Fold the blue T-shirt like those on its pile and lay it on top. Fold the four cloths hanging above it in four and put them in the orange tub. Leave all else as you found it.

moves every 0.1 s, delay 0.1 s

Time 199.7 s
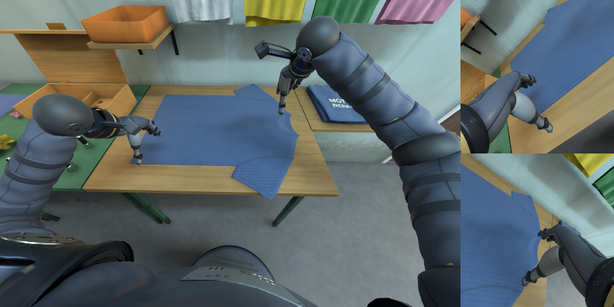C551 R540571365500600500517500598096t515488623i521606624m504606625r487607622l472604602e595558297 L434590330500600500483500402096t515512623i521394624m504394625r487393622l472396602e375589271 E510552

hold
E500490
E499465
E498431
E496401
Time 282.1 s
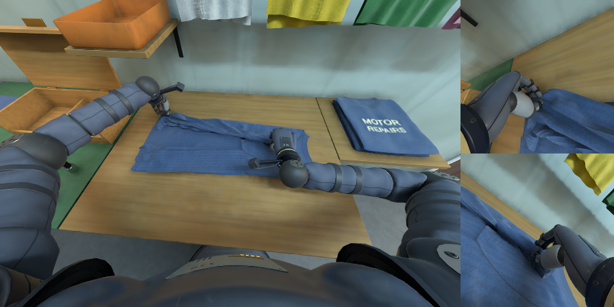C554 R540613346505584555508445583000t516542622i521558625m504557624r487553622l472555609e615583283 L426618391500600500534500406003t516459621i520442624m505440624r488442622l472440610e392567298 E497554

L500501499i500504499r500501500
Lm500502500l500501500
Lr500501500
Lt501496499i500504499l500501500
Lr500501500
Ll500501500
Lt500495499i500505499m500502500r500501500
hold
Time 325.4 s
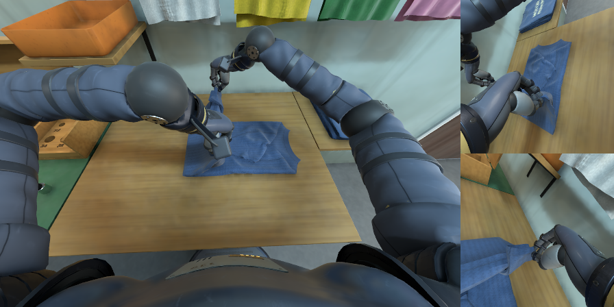C554 R487579381485598515429479567000t516544622i521557625m504556624r487552622l473555609e577561318 L488579310485599500431490428000t516457622i521442625m505442625r488446622l472444610e399540305 E497554

R486499498500497500500 L492499499500497500500 B500500491
R488499499500498500500 L493500499 B500500492
R489500499500498500500 L494500499500498500500 B500500494
R491500499 L495500499 B500500495
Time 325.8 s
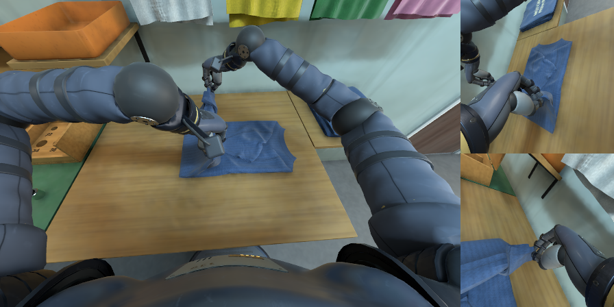C554 R481579381484598514426479564000t516544622i521557625m504556624r487552622l473555609e572560319 L485579310485599499434489426000t516457622i521442625m505442625r488446622l472444610e396540303 E497554

R493500498500499500500 L497500499500499500500 B500500496
R495499499500499500500 L497500499
R496499499 L497500499500499501500
R496499499500499500500
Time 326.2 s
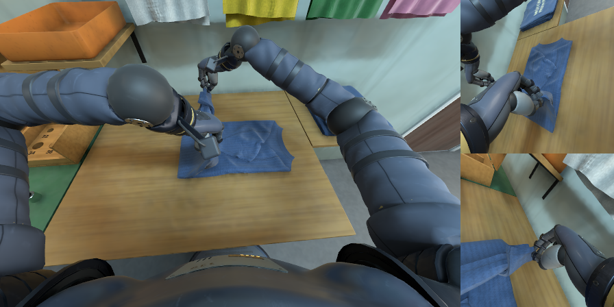C554 R477579380484598513425479563000t516544622i521557625m504556624r487552622l473555609e569560320 L483579310485599499436489424000t516457622i521442625m505442625r488446622l472444610e394540302 E497554

R496500499 L499500499500499500500
R498500500
hold
hold
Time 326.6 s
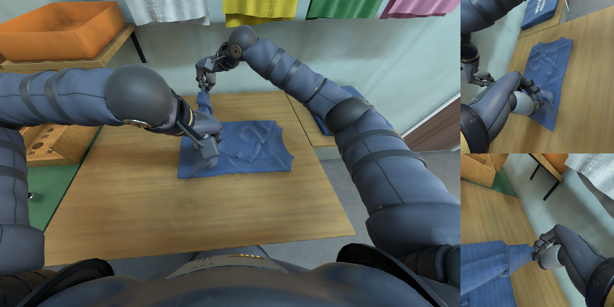C554 R476579380484598513425479562000t516544622i521557625m504556624r487552622l473555609e568560320 L482579309485599499436489423000t516457622i521442625m505442625r488446622l472444610e394540302 E497554

hold
R506501500500500501500 L506501500500500501500
R514502501 L514502501
R523504502499500502500 L522503502500500502500
R529505503498500503500 L528504502500500504500
